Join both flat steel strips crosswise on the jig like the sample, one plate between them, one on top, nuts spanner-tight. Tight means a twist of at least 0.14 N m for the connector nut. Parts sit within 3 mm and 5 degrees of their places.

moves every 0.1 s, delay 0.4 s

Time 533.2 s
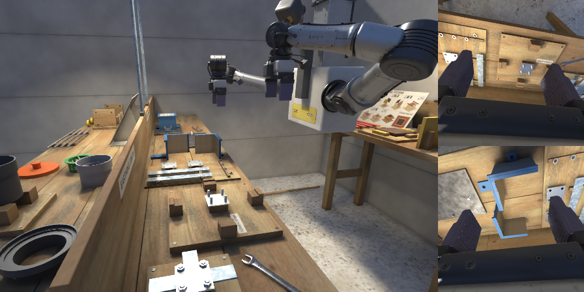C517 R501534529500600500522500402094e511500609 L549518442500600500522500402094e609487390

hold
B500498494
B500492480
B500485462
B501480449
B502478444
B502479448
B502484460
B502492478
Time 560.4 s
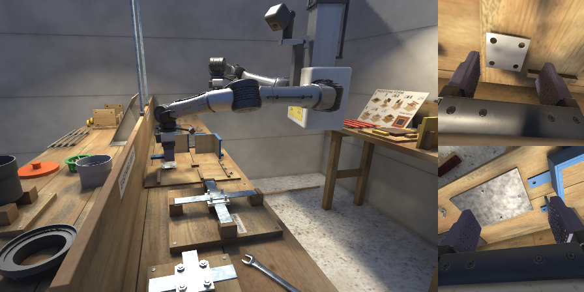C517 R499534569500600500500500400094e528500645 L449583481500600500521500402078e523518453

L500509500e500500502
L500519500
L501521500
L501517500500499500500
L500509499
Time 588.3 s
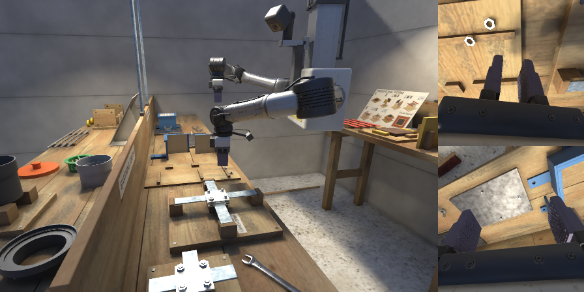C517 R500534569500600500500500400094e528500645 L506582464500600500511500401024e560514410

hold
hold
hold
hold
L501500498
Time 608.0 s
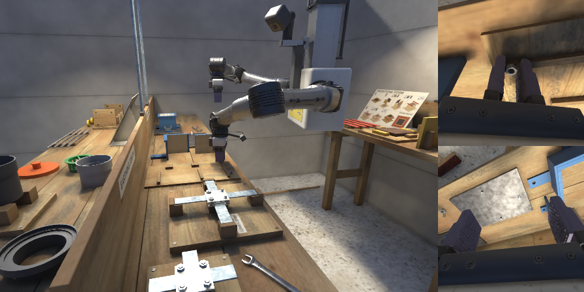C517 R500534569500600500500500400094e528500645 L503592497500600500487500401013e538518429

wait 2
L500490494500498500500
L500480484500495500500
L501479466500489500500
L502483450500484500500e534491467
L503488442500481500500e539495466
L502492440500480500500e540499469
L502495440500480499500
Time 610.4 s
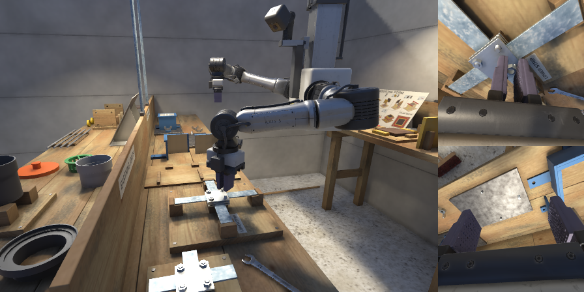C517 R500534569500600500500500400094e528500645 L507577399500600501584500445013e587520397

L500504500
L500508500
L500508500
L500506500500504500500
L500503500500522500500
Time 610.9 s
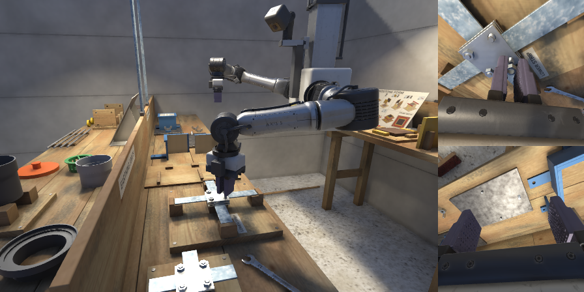C517 R500534569500600500500500400094e528500645 L506578397500600500585500447013e587520398

L500501501500541500500e500499501
L500501501500550500500
L500501501500552500500
L500501500500551500500
L500501500500551500500e500499501
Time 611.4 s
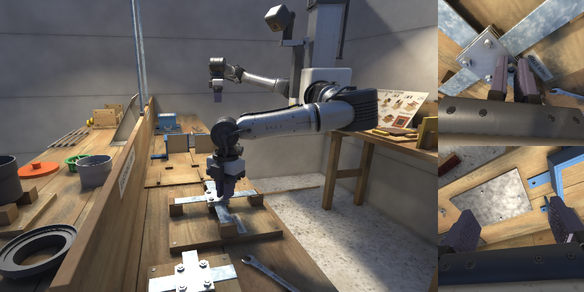C517 R500534569500600500500500400094e528500645 L506581397500600500571500429013e587520398

L500501500500552500500
L500501500500552500500
L500501500500551501500
L500501500500551500500e500499501
L500501500500551500500
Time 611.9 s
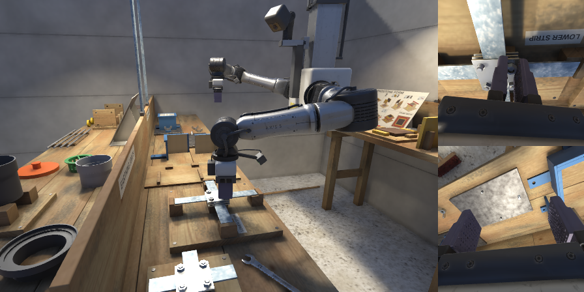C517 R500534569500600500500500400094e528500645 L506581397500600500481500402013e587520398

L500501500500548500500
L500501500500530500500
L500501500500510500500
hold
hold
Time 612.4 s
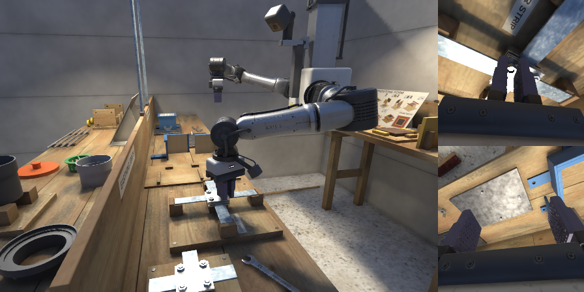C517 R500534569500600500500500400094e528500645 L506581397500600500408500461013e587520398

L500501500500500500510
L500501500500500500508
hold
hold
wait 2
L497500501
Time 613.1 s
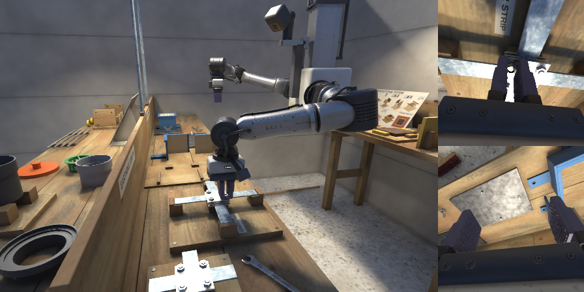C517 R500534569500600500500500400094e528500645 L507581397500600500402500478016e587521398

L493502503
L494502496
L500500482
L505499479
L511498487
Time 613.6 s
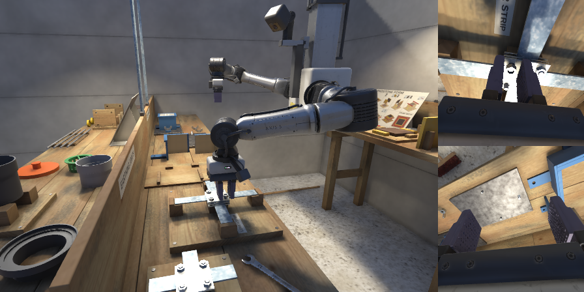C517 R500534569500600500500500400094e528500645 L506581398500600500403500478021e585520398

L509499508
Re500501500 L501501533e500496500
L491502536
L487502520
L491501493
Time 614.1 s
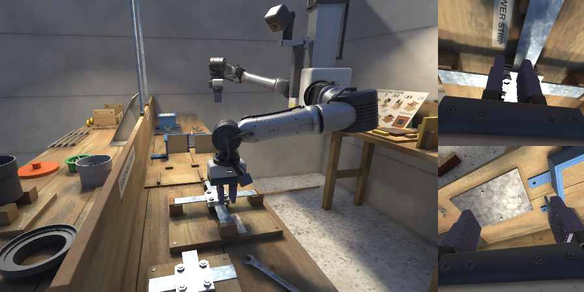C517 R499534568500600500500500400094e528500645 L508581392500600500403500477021e589521397

L500498466
L509498462
L513498479
L509499508
L500501534
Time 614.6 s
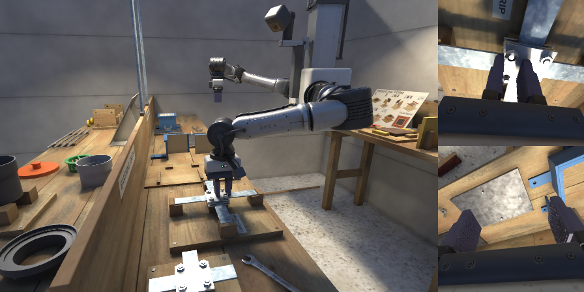C517 R500534569500600500500500400094e528501645 L505582400501600501403501478024e585520398

L491502536
L487502521
L490501493
L500499466
L509499462
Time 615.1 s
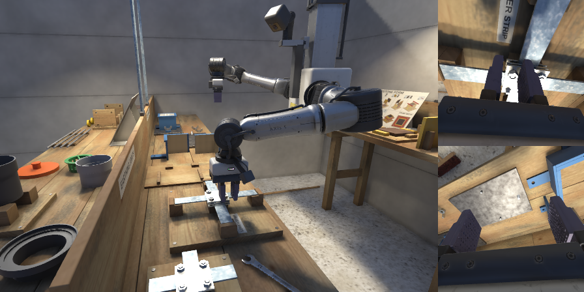C517 R499534568500600500500500400094e528501644 L507581399500600500403500477022e587520398

L513498480
L509499508
L501501534
L491501537e490495503
L487501520e484494505
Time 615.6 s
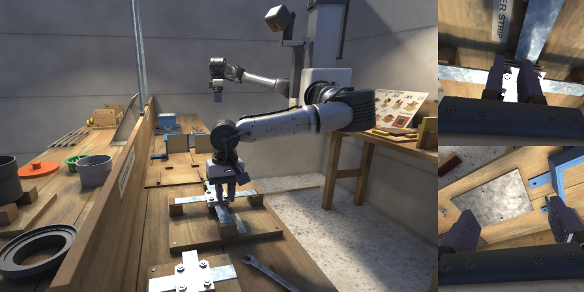C517 R500534569500600500500500400094e528501645 L507582392501600500403501477021e588521397

L490501492e488496504
L500500466500500500500
L510499462
L513498478
L509498507
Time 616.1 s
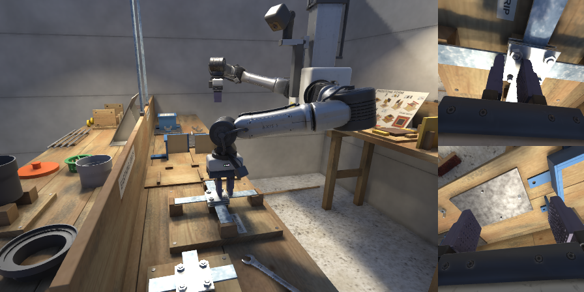C517 R500534569500600500500500400094e528501645 L504582402500600500403500478021e584519398

L500501534
L491502536
L487502519
L491501492
L500499467
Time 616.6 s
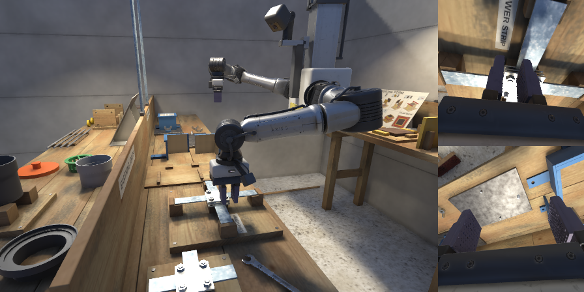C517 R499534568500600500500500400094e528500645 L508581395499600500403499477023e588521397

L509499464
L513498480
L509499508
L500501534
Re500500500 L491502537e488495503
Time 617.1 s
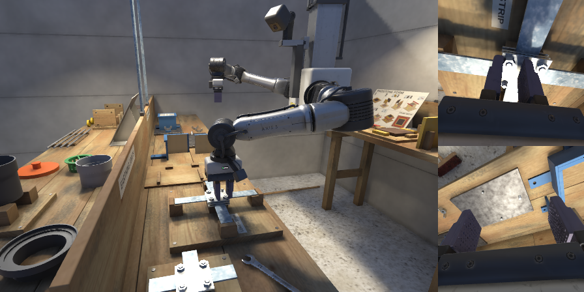C517 R500534569500600500500500400094e528500645 L506582395501600500403501477022e586521398

L488502518
L491500490
L500499466
L509499463
L513498478
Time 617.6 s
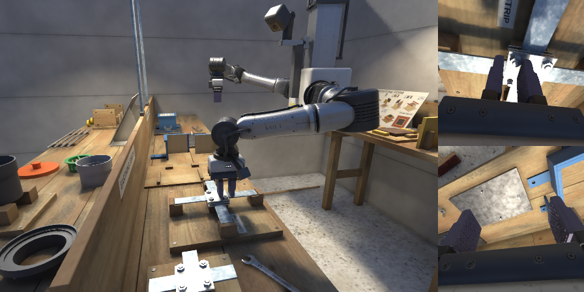C517 R499534569500600500500500400094e528500645 L506582403500600500403500478021e585520398

L510499506
L500501534
L491502538
L488502518
L492500496
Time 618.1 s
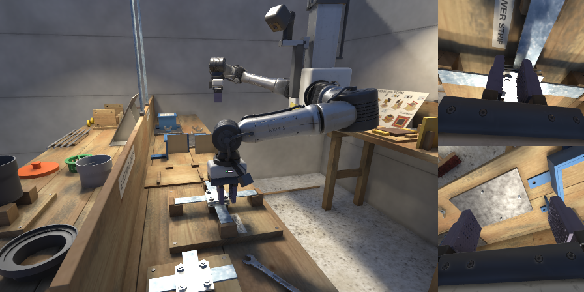C517 R499534568500600500500500400094e528500644 L509581392500600500403500477021e589521397

L502499483
L508500483
L505500491
hold
hold
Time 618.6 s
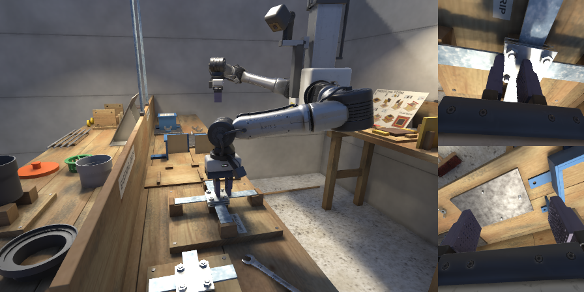C517 R500534569500600500500500400094e528500645 L505582401500600500403500477022e586520398

hold
L500500500500487500500
L500500500500477500488
L500500500500483500500
hold
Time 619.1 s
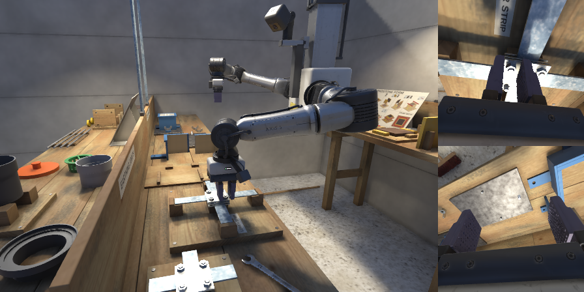C517 R499534569500600500500500400094e528500645 L506582397500600500403500478021e587521398

hold
hold
hold
L500500500500503500500e500497501
L500500500500517500500e499497501
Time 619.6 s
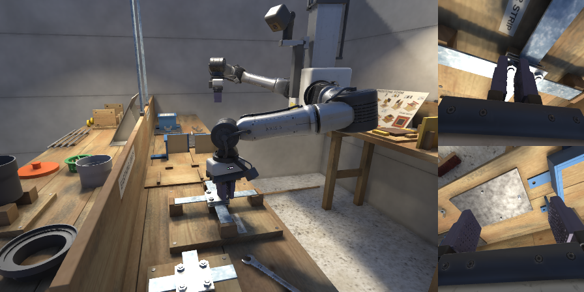C517 R500534569500600500500500400094e528500645 L506582397500600500410500456013e587521398

L500500500500533500500
L500500499500540500500
L500500499500539500500
L500500500500524500504
L500500500500508500500
hold
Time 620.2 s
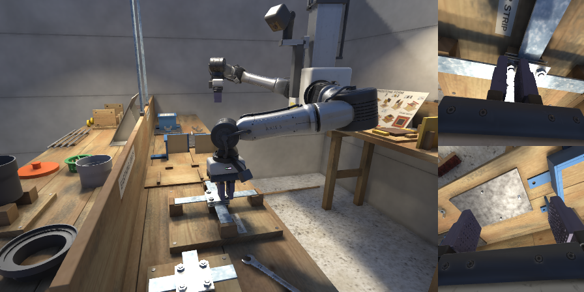C517 R500534569500600500500500400094e528500645 L507582397500600500401500488014e587520398

hold
hold
hold
L500500500500500500510
L500500500500500500506
hold
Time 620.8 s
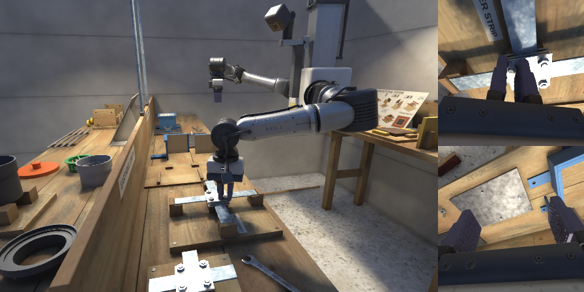C517 R500534569500600500500500400094e528500645 L507582397500600500401500517014e587521398

hold
L500495504500497500500
L501486510500493500500
L503484523500483500504
L506491541500468500500
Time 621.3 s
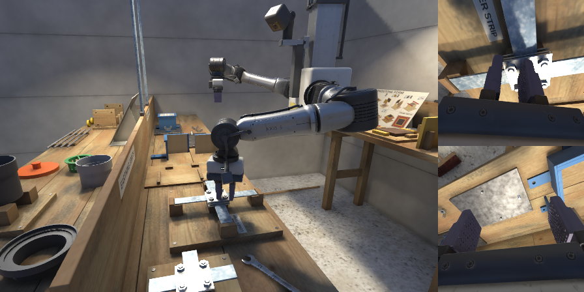C517 R500534569500600500500500400094e528500645 L507582397500600500402500517023e587521398

Re500500499 L508499553500459500500e499497500
L509505557500457500500e496497501
L508507556500457500500e490497503
L508509556501457499500
L508509556501456500500
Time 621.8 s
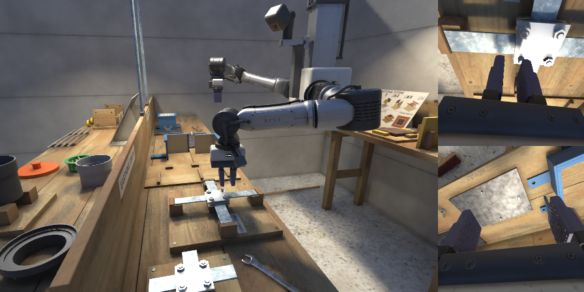C517 R500534569500600500500500400094e528500645 L509577414500600500404500473024e588520397

L508509556500457500500
L508510556501457500500
L508510555501457500500e470496512
L508511549501461500500e469495514
L505511535501473500500e476500512
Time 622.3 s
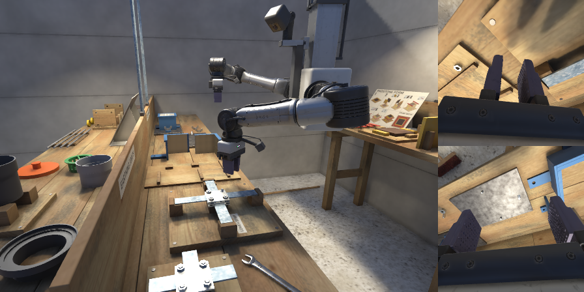C517 R500534569500600500500500400094e528500644 L513581445500600499454499411024e579518400

L503510520501484499500
L502505508500492499500
L501501502500498500500
hold
hold
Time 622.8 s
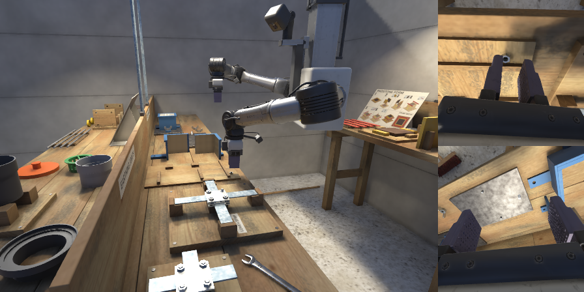C517 R499534569500600500500500400094e528501645 L516587467500600500511500401024e566518406

hold
L499508500500498500500
L498515500500497500500
L499516500
L500513500
L500508500
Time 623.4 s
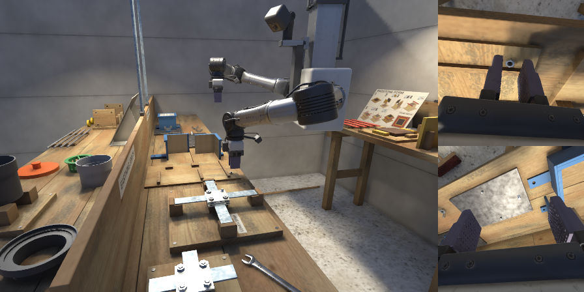C517 R500534569500600500500500400094e528500645 L516587467500600500513500401024e565519406

hold
L500500500
L500500500500500500485
hold
hold
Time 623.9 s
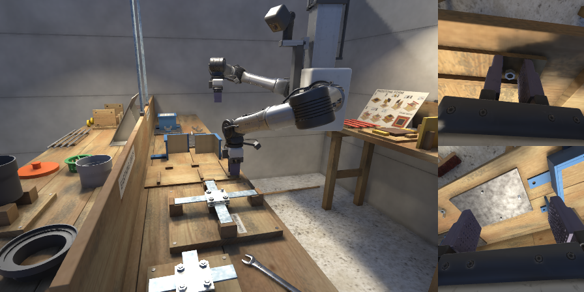C517 R500534569500600500500500400094e528500645 L516594467500600500516500401024e564521407

hold
hold
hold
L500500500500500500496
hold
hold
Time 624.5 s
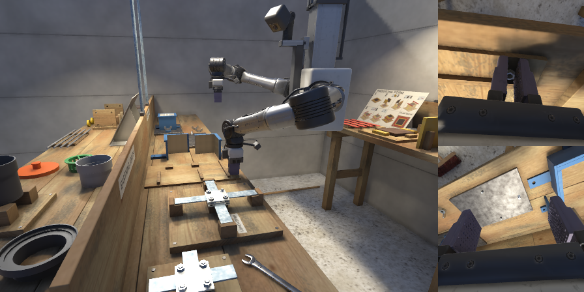C517 R500534569500600500500500400094e528500645 L516594467500600500516500401013e564521407

L499489494500494500500
L497479487500486500500
L493477472500471500500
L490480459500457500500e524495489
L489484453500451500500e525496489
L489489452500449500500e522500491
L489491452499449500500e519500493
L489491452499449500500
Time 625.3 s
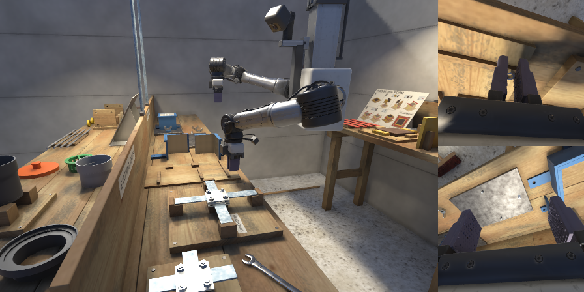C517 R499534569500600500500500400094e528500645 L514586459500600500547500412013e572519403

L489490452500449500500
L488491453500450500500
L489493454499451500500
L490495457499454500500
L492499468499465500500
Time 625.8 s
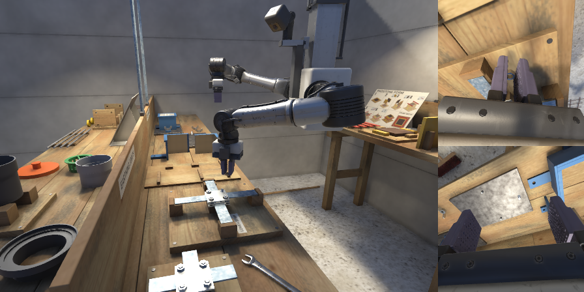C517 R500534569500600500500500400094e528500645 L508580432500600500599500490013e582519399

L495503480499478500500
L498503491500490500500
hold
L500500500
hold
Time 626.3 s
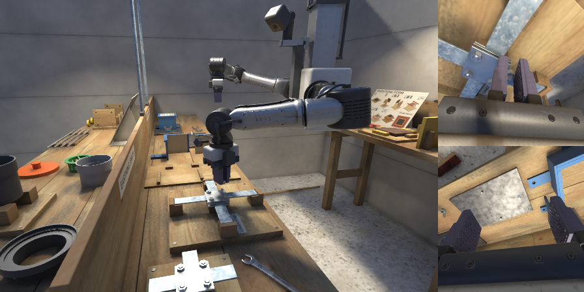C517 R500534569500600500500500400094e528500645 L503577410501600500576500564013e583519399

L500501500
L500504500
L500507501
L499508501e499499501
L500506500499504501500e500498500
L501503501499523501500e500499500
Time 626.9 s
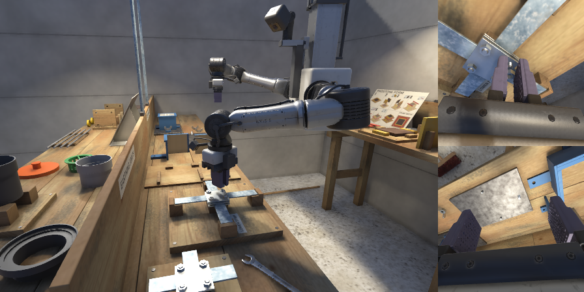C517 R500534569500600500500500400094e528500645 L503578409500600500573499568013e583520399

L503501501500544500500
L504501501500553500500
L504501500500555500500
L504501499500555500500
L504501498500555500500e503500500
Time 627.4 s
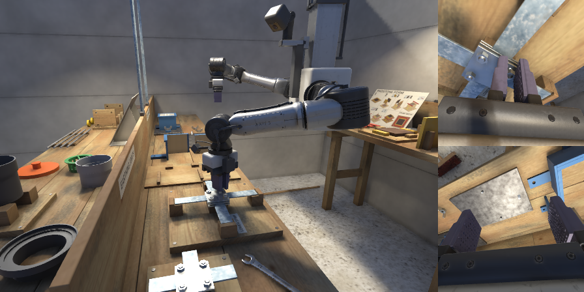C517 R500534569500600500500500400094e528500645 L503581409500600499587500549013e583519399

L503501497500555500500e503499499
L503501497500556500500
L502501496500556500500
L501501496500551500500
L500501497499532500500
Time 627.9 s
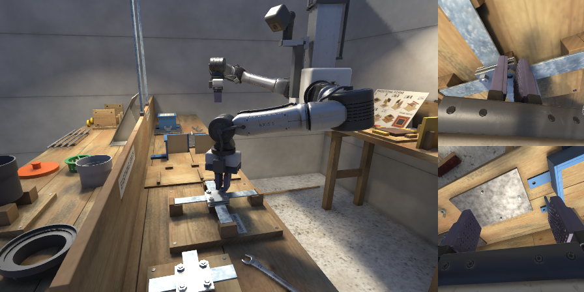C517 R500534569500600500500500400094e528500645 L505581409499600500587500450013e585520398

L500501499499512500500
hold
hold
L499501500500500500510
L499501500500500500508
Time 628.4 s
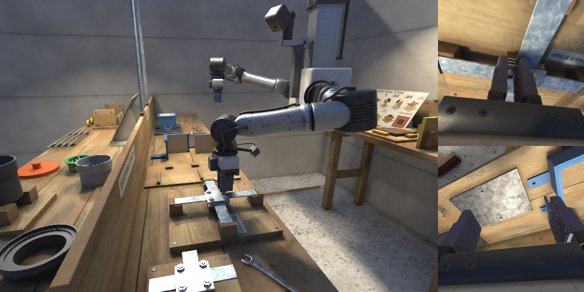C517 R500534569500600500500500400094e528500645 L506581408500600500523500403013e586521398

hold
hold
hold
L500501504
L496502506
L484501502e483495506
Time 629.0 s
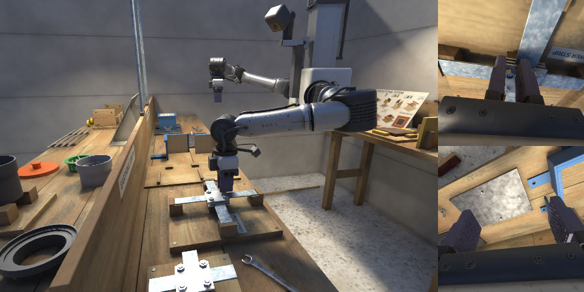C517 R500534569500600500500500400094e528500645 L506581408500600500523500403023e586521398

L473500497e475494508
L479499491e483496506
L496499489
L522500495
L539501504
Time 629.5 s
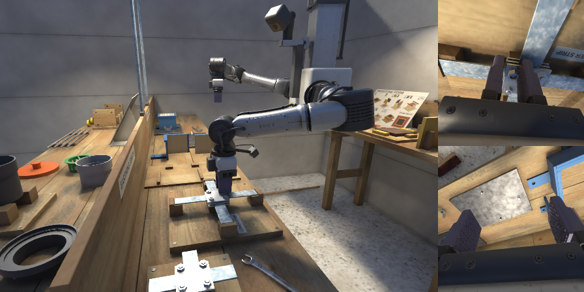C517 R500534568500600500500500400094e528500644 L503582408500600499523499403022e580519400

L530501511
L507500513
L478499505
L461499495
L470499489
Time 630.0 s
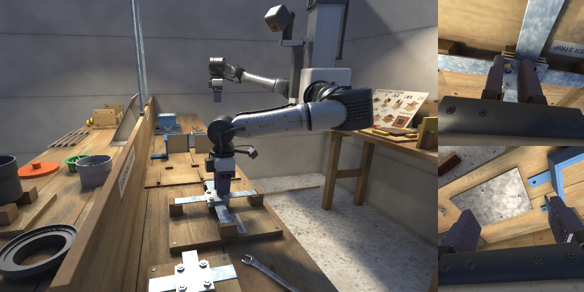C517 R499534569500600500500500400094e528500645 L508582407499600500523500403021e589521397

L494500488
L522501494
L538500504
L529500510
L507500513
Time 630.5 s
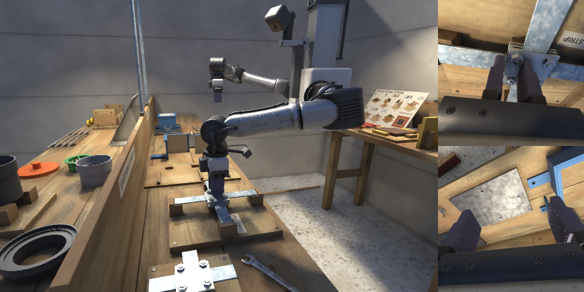C517 R499534569500600500500500400094e528500645 L499582406500600500523500403021e580520400

L478500506e478493507
L461499496
L470499489
L493500487
L522500495
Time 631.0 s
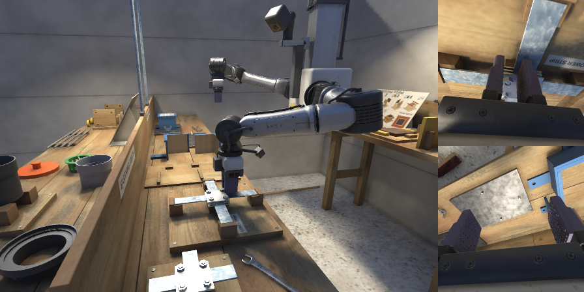C517 R500534568500600500500500400094e528500644 L508582409500600500523500403022e585520398

L539500505
L530501511
L507501513
L477500506
L461499495
